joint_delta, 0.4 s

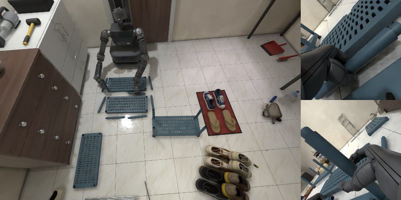R joints 23 25 -13 54 134 -46 -21, 613 -226 135, 24 97 0, 97 -24 0, 49, tips 13 8 105, 19 69 105, 5 70 105, -8 34 56, -18 33 50. L joints 50 15 -66 46 23 -39 47, 671 143 12, 7 0 -100, -100 0 -7, 3, tips 11 -28 103, 19 -46 105, 5 -42 104, -9 -36 47, -18 -35 42. Torso joints 13. Base. Camera 1633 356 1559, -49 -2 -87, 1 100 -3

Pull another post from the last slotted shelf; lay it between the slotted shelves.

R502499500498499500500489t500504500i500494500m500493500l500500500 L501501500503501497500505t500503500i499497500m500496500r500500500l501500501 B500500500
